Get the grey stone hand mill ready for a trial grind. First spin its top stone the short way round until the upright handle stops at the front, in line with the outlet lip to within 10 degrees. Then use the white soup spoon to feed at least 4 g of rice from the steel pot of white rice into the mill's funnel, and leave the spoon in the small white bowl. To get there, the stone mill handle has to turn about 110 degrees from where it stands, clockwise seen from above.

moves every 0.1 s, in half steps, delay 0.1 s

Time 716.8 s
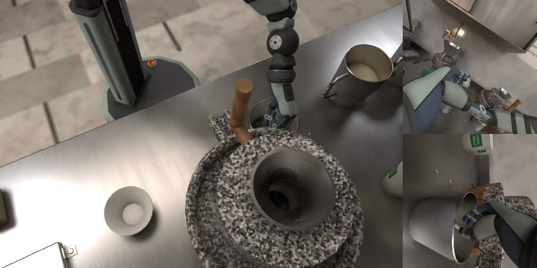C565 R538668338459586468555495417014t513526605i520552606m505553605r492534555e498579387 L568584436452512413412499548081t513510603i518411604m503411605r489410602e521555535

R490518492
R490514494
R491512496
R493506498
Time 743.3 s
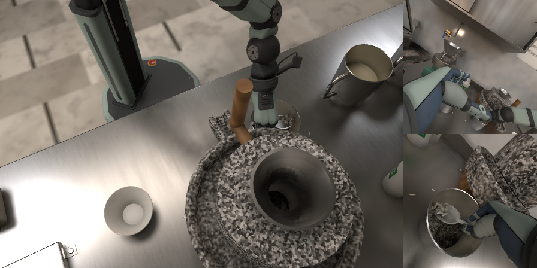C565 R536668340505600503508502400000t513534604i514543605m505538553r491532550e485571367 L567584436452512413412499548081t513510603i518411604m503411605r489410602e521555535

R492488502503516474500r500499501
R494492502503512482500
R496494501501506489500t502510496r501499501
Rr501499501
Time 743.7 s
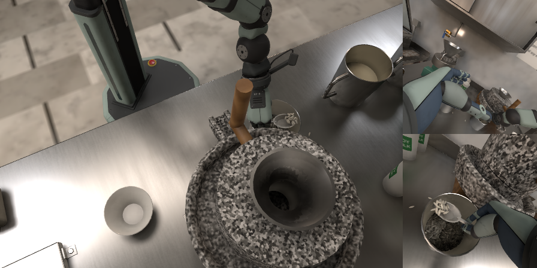C565 R536666340523597505496506400000t513535603i514544605m505538553r491531551e480569362 L567584436452512413412499548081t513510603i518411604m503411605r489410602e521556535

hold
Rr500499500
hold
hold
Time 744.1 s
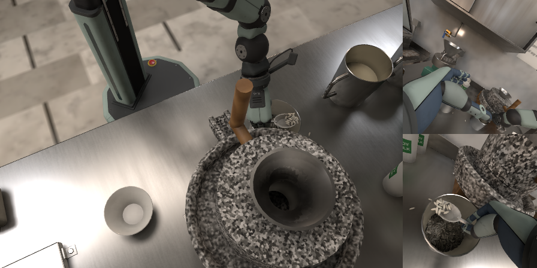C565 R536665340525597504496506400000t513535603i514544605m505538553r492530552e479568362 L568584436452512413412499548081t513510603i518411604m503411605r489410602e521556534

hold
hold
hold
hold
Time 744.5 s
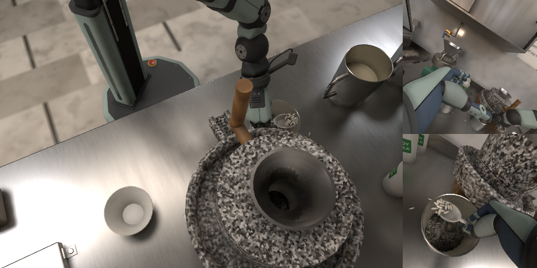C565 R536665340525597504496506400000t513535603i514544605m505538553r492530552e479568362 L568584436452512413412499548081t513510603i518411604m503411605r489410602e521556534

hold
hold
hold
hold
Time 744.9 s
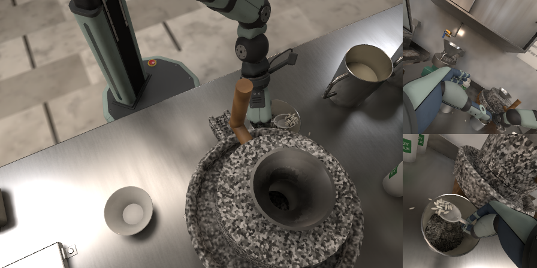C565 R536665340525597504496506400000t513535603i514544605m505538553r492530552e479569362 L568584436452512413412499548081t513510603i518411604m503411605r489410602e521556534

hold
hold
hold
hold
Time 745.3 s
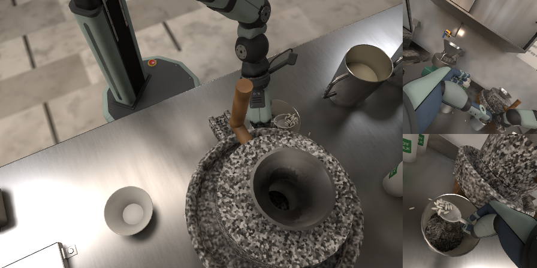C565 R536665340525597504496506400000t513535603i514544605m505538553r492530552e479569362 L568584436452512413412499548081t513510603i518411604m503411605r489410602e521556534

hold
hold
hold
hold
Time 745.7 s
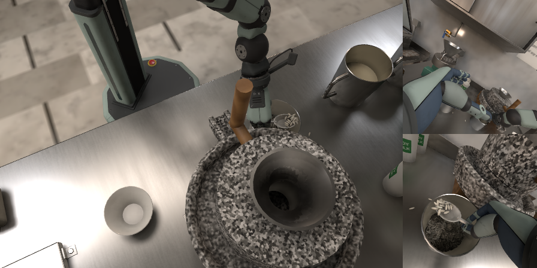C565 R536665340525597504496506400000t513535603i514544605m505538553r492530552e479569362 L568584436452512413412499548081t513510603i518411604m503411605r489410602e521556534

hold
hold
hold
hold
hold
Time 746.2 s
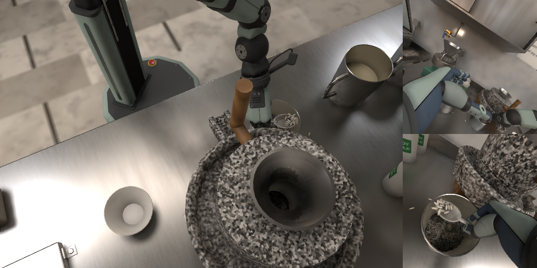C565 R536665340525597504496506400000t513535603i514544605m505538553r492530552e479569362 L568584436452512413412499548081t513510603i518411604m503411605r489410602e521556534

hold
hold
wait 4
R496496501
R497492503
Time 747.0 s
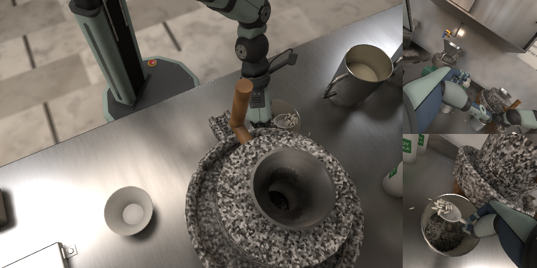C565 R536665340525597504496506400000t513535603i514544605m505538553r492530552e479569362 L568584436452512413412499548081t513510603i518411604m503411605r489410602e521556534

R497488503502500499500
R497482503
R495478504
R493474506499500498500
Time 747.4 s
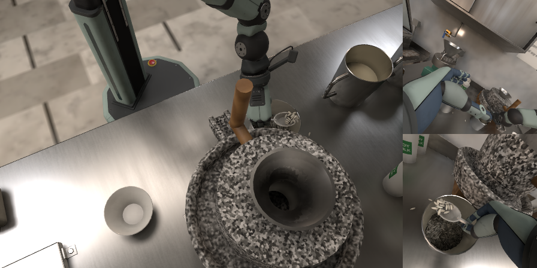C565 R535663340525597505496506400000t513535603i514544605m505538553r492530552e478567362 L568584436452512413412499548081t513510603i518411604m503411605r489410602e521556535

R491470507
R491466505502500499500
R490462503
R490458503
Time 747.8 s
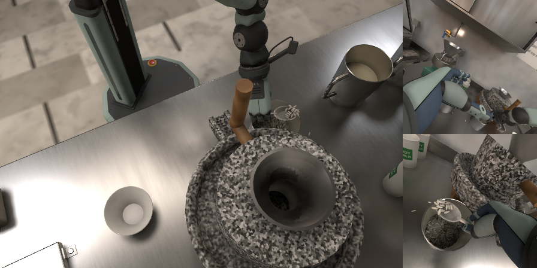C565 R534658341526596505496506400000t513535603i514544605m505538553r492530552e475562362 L568584436452512413412499548081t513510603i518411604m503411605r489410602e521556535

R492452500500498500500
R496448499
R499442496500498500500
R498438494500498500500
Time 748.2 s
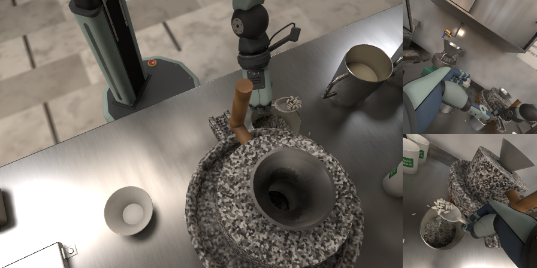C565 R533647341526596506497507400000t513535603i514544605m505538553r492530552e470556362 L568584436452512413412499548081t513510603i518411604m503411605r489410602e521556534

R498440494500498500500
R501440496500496500500
R500438494
R498438494500498500500e480484503
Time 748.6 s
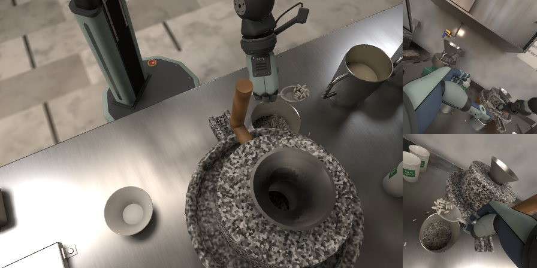C565 R533633340526596506499507400000t513535603i514544605m505538553r492530552e465550363 L568584436452512413412499548081t513510603i518411604m503411605r489410602e521556534

R500440492500496500500e482486503
R501442487
R501444481500496500500
R501446475
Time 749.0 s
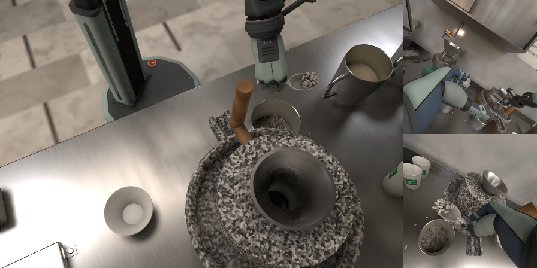C565 R534620338525596507501507400000t513535603i514544605m505538553r492530552e460546364 L567584436452512413412499548081t513510603i518411604m503411605r489410602e521556534

R502448470500496500500
R503450466499494498500
R503452464499494498500
R500452463500494500500
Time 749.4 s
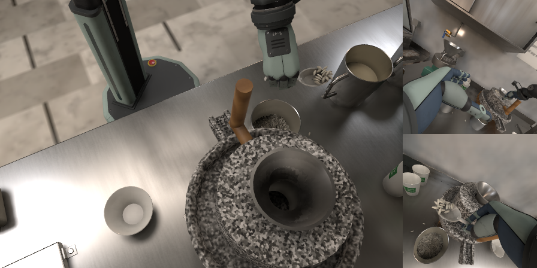C565 R535609331525596508505507400000t513535603i514544605m505538553r492530552e458543365 L568584436452512413412499548081t513510603i518411604m503411605r489410602e521556534

R500456461500492500500
R497462459499492498500
R490472455500494500500
R486478450500492500500
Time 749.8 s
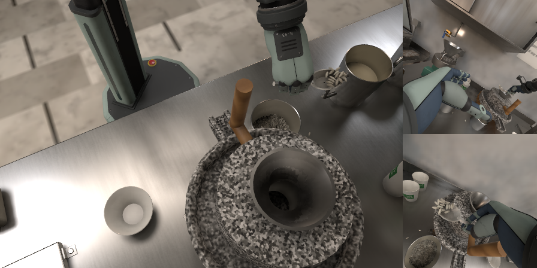C565 R535599322525596509510507401000t513535603i514544605m505538553r492530552e457543365 L568584436452512413412499548081t513510603i518411604m503411605r489410602e521556534

R483486447500490500500
R481490445498490499500
R479492446498492499500
R477492448500492500500
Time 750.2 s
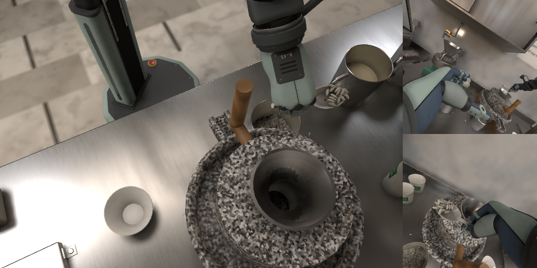C565 R533596311524596511517507402000t513535603i514544605m505538553r492530552e455544362 L568584436452512413412499548081t513510603i518411604m503411605r489410602e521556534

R477498453500492500500
R475504453500494500500
R473506456498496501500
R474508457498496501500
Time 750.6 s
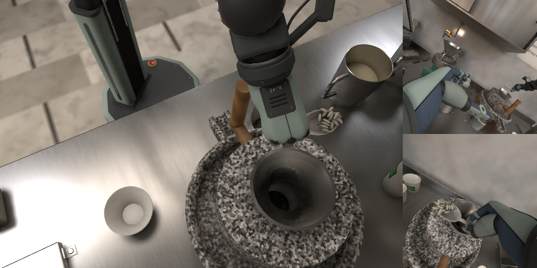C565 R528595299523596512523507403000t513535603i514544605m505538553r492530552e454548358 L567584436452512413412499548081t513510603i518411604m503411605r489410602e521556534

R472510458500496500500
R472512460501494502500
R472512460499494502500
R475510461498496501500
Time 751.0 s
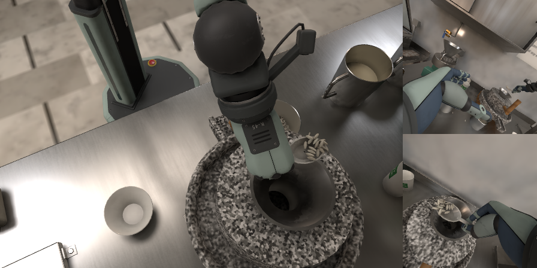C565 R522598289522597513527507404000t513535603i514544605m505538553r492530552e453551355 L567584436452512413412499548081t513510603i518411604m503411605r489410602e521556534

R476508465
R479506470498498501500
R484504480498496501500
R489502489500498500500
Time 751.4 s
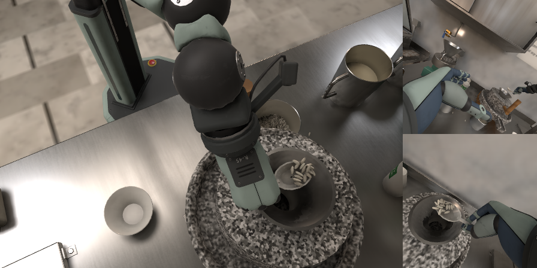C565 R518600281521597513529506404000t513535603i514544605m505538553r492530552e454555352 L567584436452512413412499548081t513510603i518411604m503411605r489410602e521556534

R493500496
hold
hold
hold
hold
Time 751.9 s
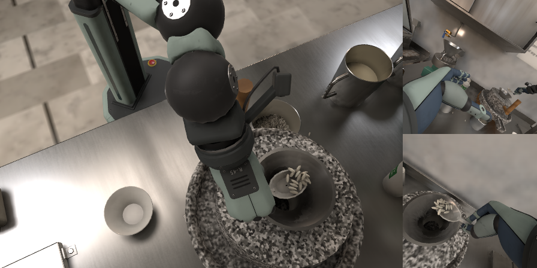C565 R517601278521597513530506405000t513535603i514544605m505538553r492530552e454557351 L567584436452512413412499548081t513510603i518411604m503411605r489410602e521556534

hold
R498496507
hold
hold
hold
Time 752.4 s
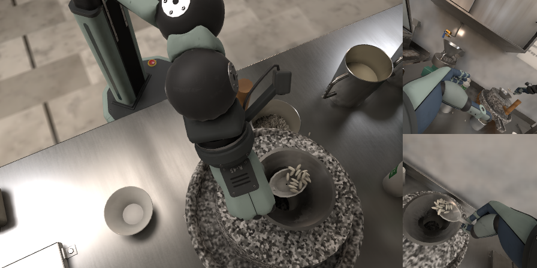C565 R517601279521597513530506405000t513535603i514544605m505538553r492530552e454556351 L567584436452512413412499548081t513510603i518411604m503411605r489410602e521556534

R499498504499500504500
R499498504496500509500
R499500504492500517500
R501502504490498524500
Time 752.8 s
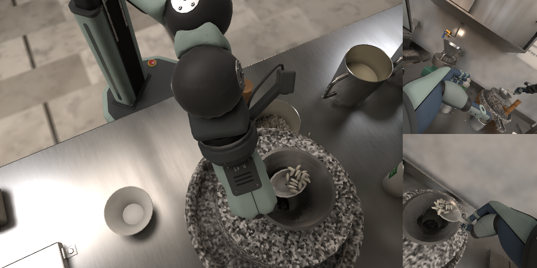C565 R516601279516598511530506405000t513535603i514544605m505538553r492530552e456556352 L567584436452512413412499548081t513510603i518411604m503411605r489410602e521556534

R504502505488498530500
R504500505486500533500
R504498505486500531500
R504496505488500530500
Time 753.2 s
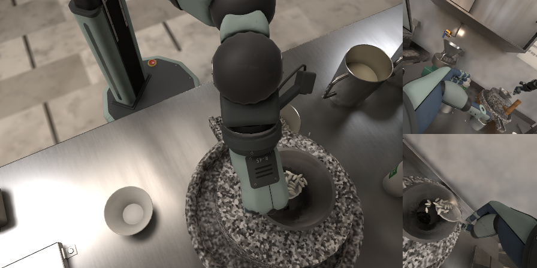C565 R517602279496600503529504404000t513535603i514544605m505538553r492530552e468560357 L568584436452512413412499548081t513510603i518411604m503411605r489410602e521556534

R504494507488500530500
R507494509486500531500
R507492509486500531500
R507492509488500530500
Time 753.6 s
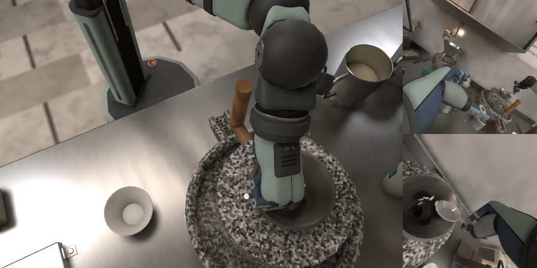C565 R518601279473596493528501404000t513535603i514544605m505538553r492530552e479569361 L567584436452512413412499548081t513510603i518411604m503411605r489410602e521556535

R507494509488500530500
R504496507489498528500
R500498506493498519500
R495498505494500510500
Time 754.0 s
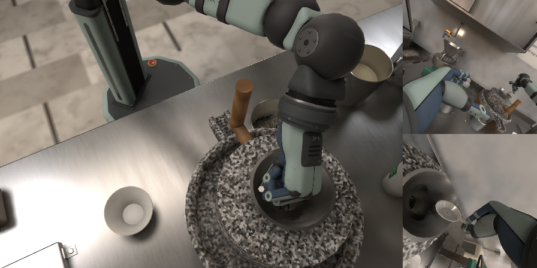C565 R520600279450585484529499404000t513535603i514544605m505538553r492530552e482578361 L568584436452512413412499548081t513510603i518411604m503411605r489410602e521556535

hold
hold
hold
hold
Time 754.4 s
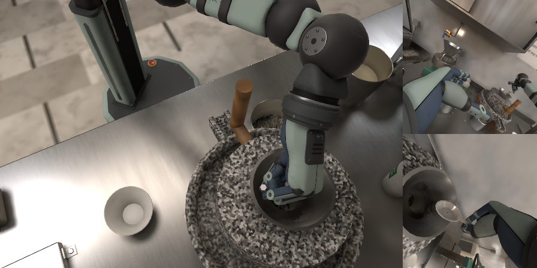C565 R520600280448583482529498404000t513535603i514544605m505538553r492530552e483579361 L567584436452512413412499548081t513510603i518411604m503411605r489410602e521556535

R493494506501500498500e502490506
R493488506501498496500e505472517
R495470514501494487500e503438532
R499456525503490481500e497418542
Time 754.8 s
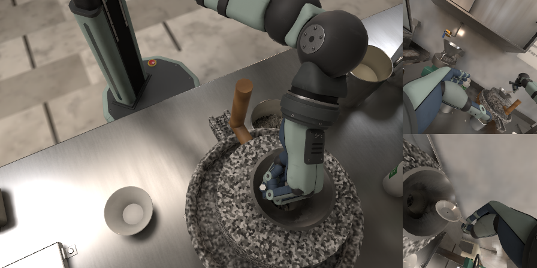C565 R519599279449584483529498404000t513535603i514544605m505538553r492530552e483576363 L568584436452512413412499548081t513510603i518411604m503411605r489410602e521556535

R512458551502488485500e495422551
R526472574502488491500e502438560
R538484587501490496500
R543494594499492498500
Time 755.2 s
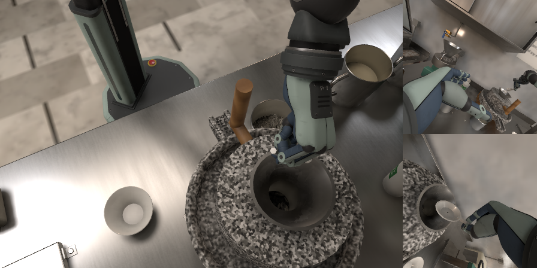C565 R524590292461590480538496408000t513535603i514544605m505538553r492530552e482557375 L567584436452512413412499548081t513510603i518411604m503411605r489410602e521556535

R537512598500492500500
R527526596501492502500
R520536594499494502500
R517544593499494502500
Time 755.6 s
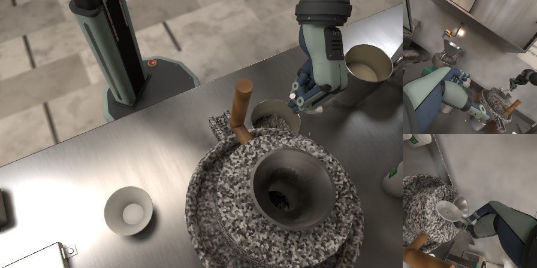C565 R532594313461589477544495410000t513535603i514544605m505538553r492530552e483548390 L568584436452512413412499548081t513510603i518411604m503411605r489410602e521556534

R517550591499494502500e506496544
R515556583499494502500
R508572560497492505500
R502588537496490507500
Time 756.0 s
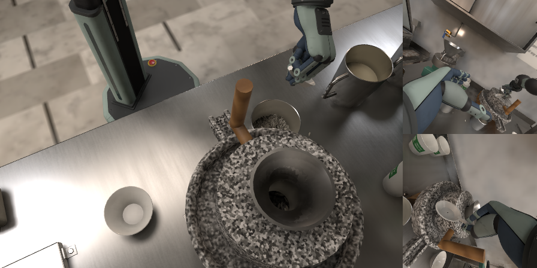C565 R536606331460588473548495413000t513535603i514544605m505538553r492530552e483546402 L568584436452512413412499548081t513510603i518411604m503411605r489410602e521556535

R498600523494490510500
R495602514494490510500
R494602508492486508500
R492596502490484509500e533550493
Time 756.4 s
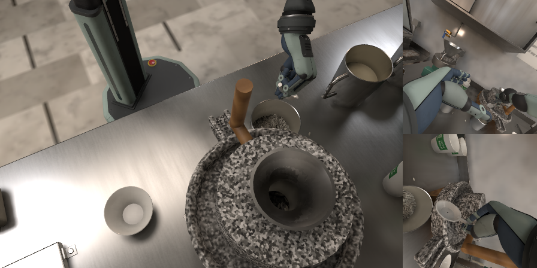C565 R535629336457583465556495417000t513535603i514544605m505538553r492530552e488552404 L568584436452512413412499548081t513510603i518411604m503411605r489410602e521556535

R491584498488486510500e530552481
R490570494488486508500e526550480
R492544494493490504500
R495520497496496501500
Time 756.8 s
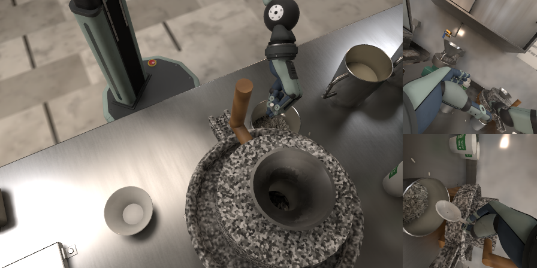C565 R534646335456577454565492424000t513535603i514544605m505538553r492530552e494562402 L568584436452512413412499548081t513510603i518411604m503411605r489410602e521556535

hold
R498500501
hold
hold
R498498499
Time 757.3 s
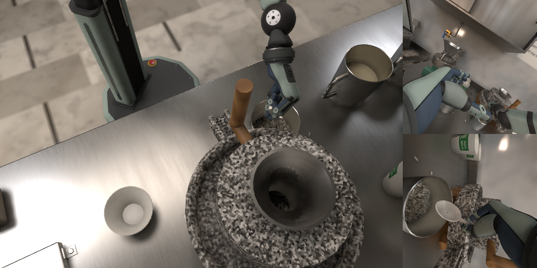C565 R534648335456576452566491425000t513535603i514544605m505538553r492530552e495564402 L568584436452512413412499548081t513510603i518411604m503411605r489410602e521556535

hold
R497498497
R496498495
hold
hold
